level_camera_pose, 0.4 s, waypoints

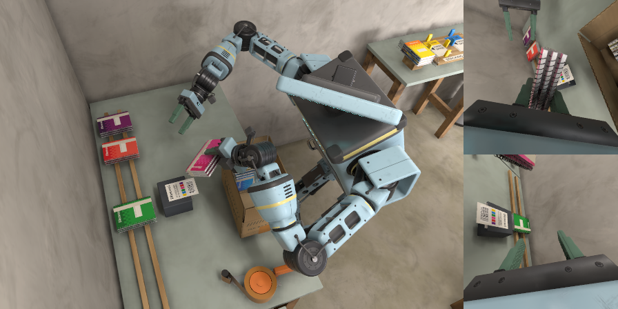R -167 933 844, -49 31 -82, -35 -93 -14, 66. L -36 893 677, -67 61 42, 56 79 -25, 32. Base. Camera 1211, 2 79 61, 100 -3 0
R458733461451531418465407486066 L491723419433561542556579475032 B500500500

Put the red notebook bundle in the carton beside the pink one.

R441750472432531434469406488066 L507722416460585535558553438000 B499500500
